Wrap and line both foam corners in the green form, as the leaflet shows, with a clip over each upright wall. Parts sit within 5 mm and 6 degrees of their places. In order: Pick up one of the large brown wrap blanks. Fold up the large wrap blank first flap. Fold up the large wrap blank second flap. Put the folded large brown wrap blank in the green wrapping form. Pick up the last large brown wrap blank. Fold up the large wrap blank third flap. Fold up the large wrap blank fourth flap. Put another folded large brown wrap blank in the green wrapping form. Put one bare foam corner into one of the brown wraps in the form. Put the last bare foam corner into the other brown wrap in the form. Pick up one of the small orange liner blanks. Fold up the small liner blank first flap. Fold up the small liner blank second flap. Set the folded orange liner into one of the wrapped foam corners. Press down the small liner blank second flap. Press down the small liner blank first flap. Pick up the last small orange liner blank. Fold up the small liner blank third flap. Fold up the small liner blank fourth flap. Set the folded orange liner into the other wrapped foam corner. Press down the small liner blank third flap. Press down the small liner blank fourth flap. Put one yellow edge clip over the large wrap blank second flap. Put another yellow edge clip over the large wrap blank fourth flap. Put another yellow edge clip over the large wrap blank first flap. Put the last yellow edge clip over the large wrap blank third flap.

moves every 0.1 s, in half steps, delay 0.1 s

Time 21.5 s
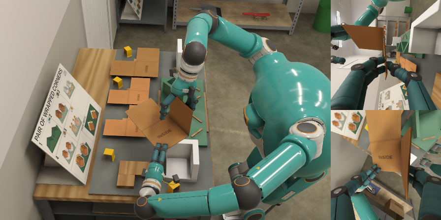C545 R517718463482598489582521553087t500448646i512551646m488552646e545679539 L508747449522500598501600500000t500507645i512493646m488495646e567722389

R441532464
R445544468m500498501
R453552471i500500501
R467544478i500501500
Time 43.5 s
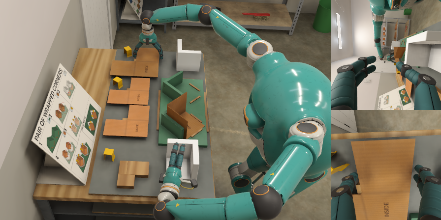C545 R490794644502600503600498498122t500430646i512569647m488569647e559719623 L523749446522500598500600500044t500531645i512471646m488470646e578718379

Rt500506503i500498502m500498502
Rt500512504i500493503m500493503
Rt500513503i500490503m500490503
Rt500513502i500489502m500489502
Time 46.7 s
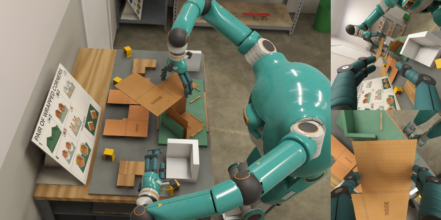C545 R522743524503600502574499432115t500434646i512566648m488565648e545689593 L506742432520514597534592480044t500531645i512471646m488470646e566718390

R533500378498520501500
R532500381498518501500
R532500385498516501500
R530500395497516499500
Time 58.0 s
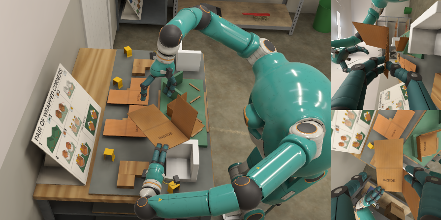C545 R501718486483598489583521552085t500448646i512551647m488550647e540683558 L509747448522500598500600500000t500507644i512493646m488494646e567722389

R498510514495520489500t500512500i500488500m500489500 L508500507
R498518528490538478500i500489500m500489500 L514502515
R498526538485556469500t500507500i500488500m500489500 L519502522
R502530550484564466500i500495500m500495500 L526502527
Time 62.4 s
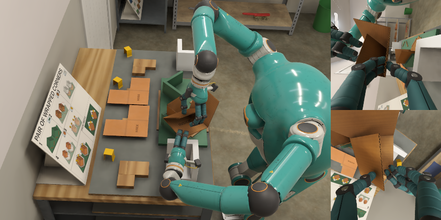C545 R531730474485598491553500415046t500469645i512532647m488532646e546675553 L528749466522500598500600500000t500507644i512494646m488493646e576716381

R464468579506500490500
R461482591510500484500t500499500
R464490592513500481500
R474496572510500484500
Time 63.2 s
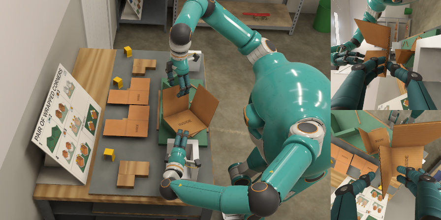C545 R520723501500600499553499415048t500468645i512532647m488532646e544678570 L528749466522500598500600500000t500507644i512494646m488493646e576716381

hold
R502506504498500505500t500504500i500496500m500496500
R506512508495500509500i500495500
R507512510495500509500t500504500i500495500m500496500
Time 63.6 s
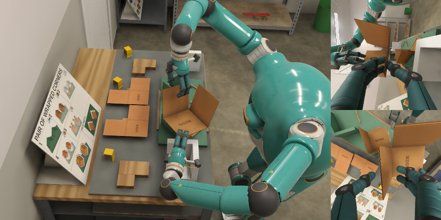C545 R521724502498600499553500415045t500469645i512531647m488531646e545678571 L528750466522500598500600500000t500507644i512494646m488493646e576716381

R503510507496500506500t500504500i500495500m500496500e508496521
R503508505495500504500t500504500i500495500m500496500
R504508505495500504500t500504500i500495500m500496500
Rt500504500i500495500m500496500
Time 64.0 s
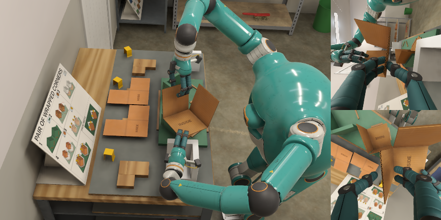C545 R522726503492600495553500415033t500474645i512524647m488525646e546677577 L528750466522500598500600500000t500507644i512494646m488493646e576716381

Rt500504500i500495500m500496500
Rt500504500i500495500m500496500
Rt500504500i500495500m500496500
Rt500504500i500495500m500496500
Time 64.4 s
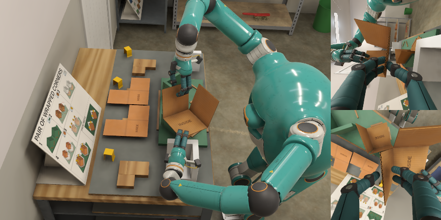C545 R522726503492600495553500415024t500479645i512519647m488521646e546677577 L528750466522500598500600500000t500507644i512494646m488493646e576716381

Rt500504500i500495500m500496500
Rt500504501i500495500m500496501
Rt500504501i500495500m500496501
Rt500504500i500495500m500496500
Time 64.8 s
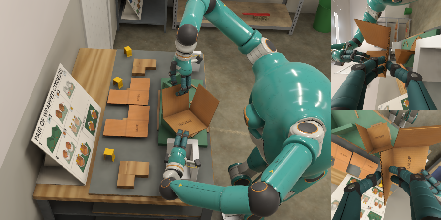C545 R522726503492600495553500415016t500483646i512514647m488517647e546677577 L528750466522500598500600500000t500507644i512494646m488493646e576716381

Rt500506500i500495500m500494500
Rt500506500i500495500m500494500
Rt500505500i500495500m500495500
Rt500506500i500495500m500494500
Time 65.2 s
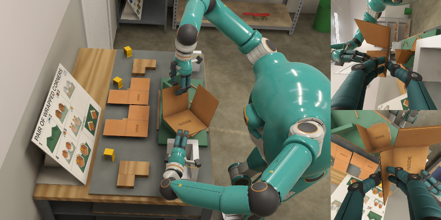C545 R522726503492600495553500415004t500489646i512508647m488511647e546677577 L528750466522500598500600500000t500507644i512494646m488493646e576716381

Rt500501500i500499500m500494500
Rt500500499m500494500
Rt500514493i500488494m500491495
Rt500526485i500479489m500483490
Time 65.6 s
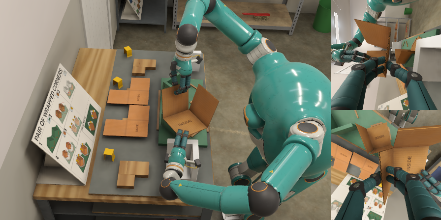C545 R522726503492600495553500415001t500489646i512507647m488507647e546677577 L528749466522500598500600500000t500507644i512494646m488493646e576716381

Rt500535476i500473484m500477485
Rt500533477i500474485
Rt500532478 Lt500478488i500518491m500520489
L501500497t500492497i500506498m500507497
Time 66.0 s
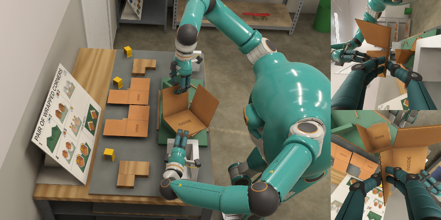C545 R522726503492600494553499415000t500492645i512506646m488506646e546677577 L528749466522500598500600500000t500507644i512494646m488493646e576716381

L500500496t500501500i500499500m500499500
L499500494t500502500i500498500m500498500
Lt500503499i500497499m500497499
Lt500503499i500496499m500497499
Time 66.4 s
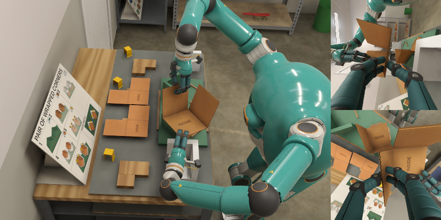C545 R522726503492600494553499415000t500492645i512506646m488506646e546678577 L528749466522500598500600500001t500510645i512492646m488490646e576716381

L498500496t500513500i500487500m500488500
L496500482t500523501i500479501m500480501
R501498502501498502500t500529481 L492500464t500524501i500477501m500477501
R502486508503494501500 L485500436499500503500
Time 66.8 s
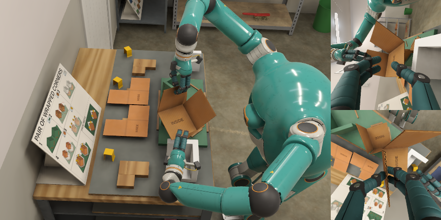C545 R522726503492600495553500415000t500493644i512506647m488507646e546677577 L527749463522500597500600500030t500525645i512478647m488478646e576716381

R501472517502486499500 L482500420498502510500
R503458534504470498500 L487502435493506528500i500496500
R505452553505456497500 L494502468487510548500e499486503
R509466565506448495500 L498502501483514563500e498476505
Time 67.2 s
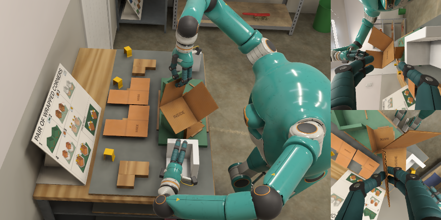C545 R522719509493600496566501425000t500493644i512506647m488507646e548677580 L524750449524507597485599497054t500537645i512465647m488465646e578717379

R510486568506444495500 L502504519481516571500
R508498569506442495500 L504504527480518574500
R508500569506442495500 L506506526481520571500
R508498569506442495500i500473484m500476486 L506506526481522571500e510470498
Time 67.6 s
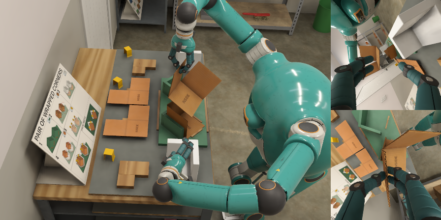C545 R525716526499600499594501465000t500493644i512506647m488507646e550681593 L525752453525537590431572490055t500537645i512465647m488465646e579711379

R508500569506442493500 L506504526480526569500e510468502
R508500569506440493500 L506504526478534566500e502470508
R509502571504440494500e521518543 L506506526477538564500
R508500569503442492500e530506544 L505504529478542561500
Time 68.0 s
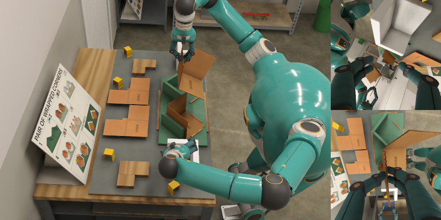C545 R526716540502600502600498503000t500493644i512506646m488507646e553685600 L526754458521559578406533500055t500537645i512465647m488465646e580706380

R508506569503442492500e530506541 L507506530476546558500
R508522569503442492500e528518544 L507506530475550554500
R509542566503444492500 L505506529475554550500
R506572555501454493500 L505504529475556545500
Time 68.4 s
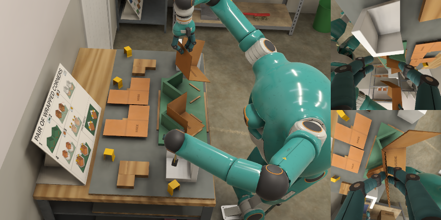C545 R529721557507600506586491550000t500493644i512506646m488507646e561689613 L527756464515581557409490539055t500537645i512465647m488465646e577699385

R504598540502466495500 L507506530473558541500
R505604529501476497500 L507506530472562535500
R505598520501482497500 L506506531470564530500
R502574514499488498500t500528483m500475486 L506506531471566527500
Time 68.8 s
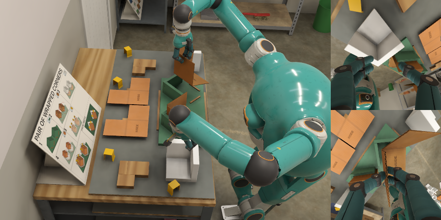C545 R530740563508599508575488565000t500493644i512506646m488507646e564696619 L528757469512593535436480574055t500537645i512465647m488465646e572696392

R500544509499494498500 L507508530470568525500e467476560
R500520504 L507508528471566523500e472472562
Re504494500 L506506526472558520500
L505504520480544514500
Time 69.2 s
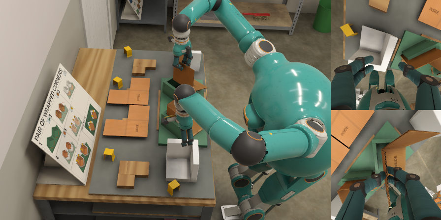C545 R530749565509599508572487568000t500493644i512506646m488507646e565699622 L529759475504600506489495599055t500537645i512465647m488465646e564689407

L506504513487528510500
L503502505494514505500
hold
hold
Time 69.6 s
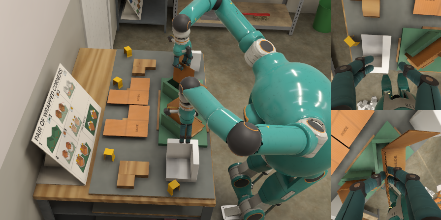C545 R530749565509599508572488568000t500493644i512506647m488507646e565698622 L530759477500600499503501600055t500537645i512465647m488465646e562688411

hold
R496504497501500502500i500472483m500475485
R490512498503500501500
R484522499505502502500
R479526499504502505500
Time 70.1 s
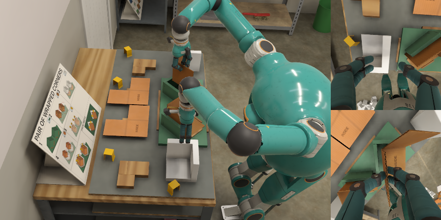C545 R528751565509599510572487568000t500493644i512506646m488507646e565699621 L530759477500600500503500600055t500537645i512465647m488465646e562688411

R482524500498498510500
R487522502492496515500
R493522503488494517500
R495524503488494517500
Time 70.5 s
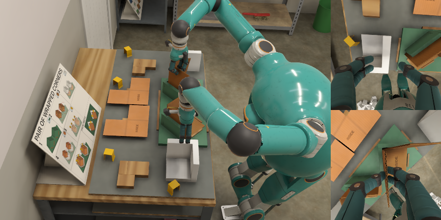C545 R525756565500600507572495569000t500493644i512506647m488507646e565700622 L530759477500600500502500600055t500537645i512465647m488465646e562688411

R496526502489496514500
R498530501492496511500
R500532500494496507500
R500534500
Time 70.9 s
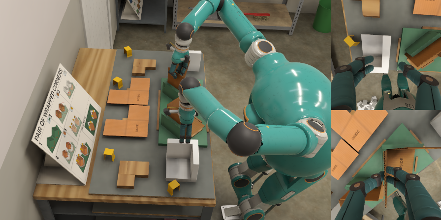C545 R524763565491600500570507571000t500493645i512506647m488506645e571703627 L530759477500600500502500600055t500537645i512465647m488465646e562688411

R500534500499500503500
R500534500499500503500
R500528500
R500518500
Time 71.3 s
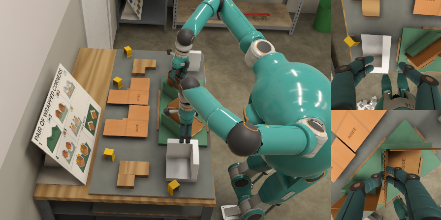C545 R524770565490599499570508571000t500493645i512506647m488506645e571704627 L530759477500600500502500600055t500537645i512465647m488465646e562688411

R500510500
Ri500471482m500477487
hold
hold
R500504500503502492500t500515492i500484492m500488494
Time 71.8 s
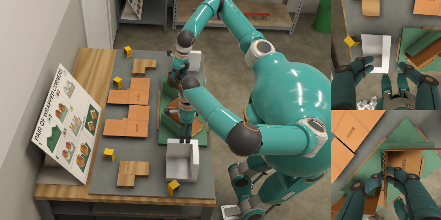C545 R524771565489599499570508571000t500493645i512506647m488506645e571704627 L530759477500600500502500600055t500537645i512465647m488465646e562688411

R498502501507506486500t500499500i500499500m500499500
R497502499507506488500t500498500i500501500m500501500
R499502498506506490500t500498500i500503500m500503500
R500502500506504490500t500497500i500504500m500503500 L500500500
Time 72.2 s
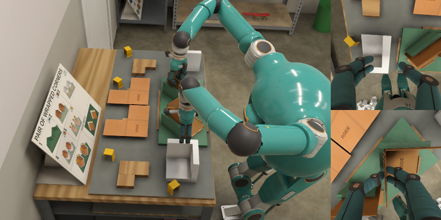C545 R524771565497600503573500569001t500490645i512508647m488508646e567705625 L530760477500600500502500600055t500537645i512465647m488465646e562688411

R500502500505504491500t500492500i500510500m500509500
R500500500505504491500t500483500i500517500m500517501
R500496500505504491500t500477500i500523500m500524501
R498482501t500481501i500520500m500520501
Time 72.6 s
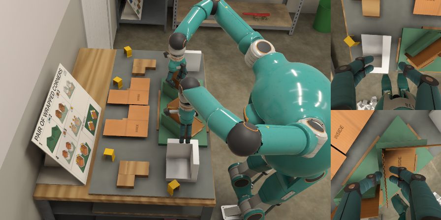C545 R524771565505600508575491566030t500475645i512522647m488522647e562705622 L530760477500600500502500600055t500537645i512465647m488465646e562688411

R498464501t500488500m500513500
R501440511500504500500e519476507
R502424528500508500500m500503500e530474512
R506434559499518503500
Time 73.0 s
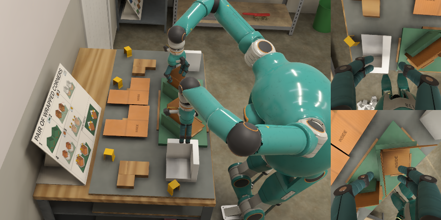C545 R524761567505600507576491564054t500464645i512535647m488534647e564702622 L530759477500600500502500600055t500537645i512465647m488465646e562688411

R509458589499526503500
R509478613497532504500
R511494625498536505500
R512500627500538504500
